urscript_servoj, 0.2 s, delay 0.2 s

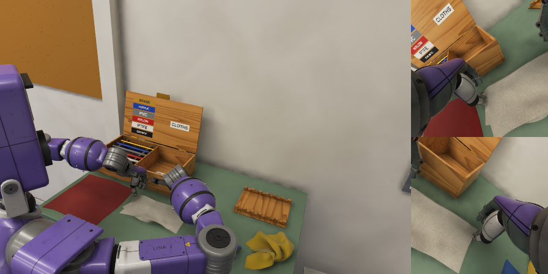R joints 120 60 -85 114 60 -71 56, 561 -216 56, -1 0 -100, 100 3 -1, 33, tips 15 23 124, 21 71 126, 4 71 125, -13 71 121. L joints 123 22 -90 104 54 -86 84, 558 -10 55, 0 0 -100, -100 -1 0, 33, tips 15 -23 124, 21 -71 125, 4 -71 125, -13 -71 122. Torso joints 331. Base. Camera -201 -588 787, 83 33 -46, 40 -91 6
servoj([2.0910, 1.0468, -1.4830, 1.9842, 1.0401, -1.2353, 0.9839]) # right
rq_move(168) # right
set_thumb([0.015, 0.023, 0.124]) # right
set_index([0.021, 0.071, 0.126]) # right
set_middle([0.004, 0.071, 0.125]) # right
set_ring([-0.013, 0.071, 0.121]) # right
servoj([2.1532, 0.3911, -1.5647, 1.8161, 0.9368, -1.4927, 1.4586]) # left
rq_move(169) # left
set_thumb([0.015, -0.023, 0.124]) # left
set_index([0.021, -0.071, 0.125]) # left
set_middle([0.004, -0.071, 0.125]) # left
set_ring([-0.013, -0.071, 0.122]) # left
set_torso([0.331])
set_base([0.000, 0.000, 0.0000])

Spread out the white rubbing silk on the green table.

servoj([2.1853, 1.0900, -1.4684, 1.9782, 1.2489, -1.1717, 0.6979]) # right
rq_move(154) # right
set_thumb([0.015, 0.021, 0.124]) # right
set_index([0.021, 0.073, 0.126]) # right
set_middle([0.004, 0.073, 0.125]) # right
set_ring([-0.013, 0.073, 0.121]) # right
servoj([2.2156, 0.5065, -1.5028, 1.9221, 1.0217, -1.5457, 1.4148]) # left
rq_move(155) # left
set_thumb([0.015, -0.021, 0.124]) # left
set_index([0.021, -0.073, 0.125]) # left
set_middle([0.004, -0.073, 0.125]) # left
set_ring([-0.012, -0.073, 0.122]) # left
set_torso([0.329])
